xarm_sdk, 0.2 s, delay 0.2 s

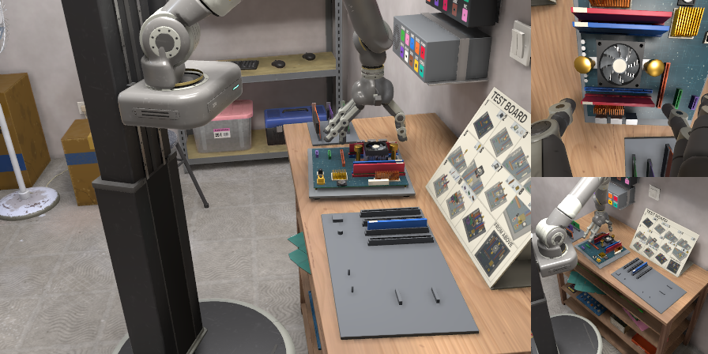R 458 351 84, 1 0 -100, -96 -28 -1, 145, tips 0 -85 176, 30 125 157, 0 83 179, -30 125 157. Base. Camera 713 -1104 717, -33 83 -46, 94 34 -7
arm.set_servo_cartesian([457.6, 351.1, 83.8, -179.4, -0.2, -73.7])
arm.set_gripper_position(809)
arm.move_thumb(0.0, -85.1, 175.6)
arm.move_index(30.3, 124.8, 156.9)
arm.move_middle(0.0, 83.2, 178.9)
arm.move_ring(-30.3, 124.7, 156.6)
base.move(0.0, 0.0, 0.0)

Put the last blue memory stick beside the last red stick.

arm.set_servo_cartesian([457.7, 350.0, 93.0, -179.9, -0.2, -73.8])
arm.set_gripper_position(799)
arm.move_thumb(0.0, -84.3, 175.9)
arm.move_index(30.3, 125.0, 157.1)
arm.move_middle(0.0, 82.6, 178.3)
arm.move_ring(-30.3, 124.5, 156.5)
base.move(0.1, 0.0, 0.0)
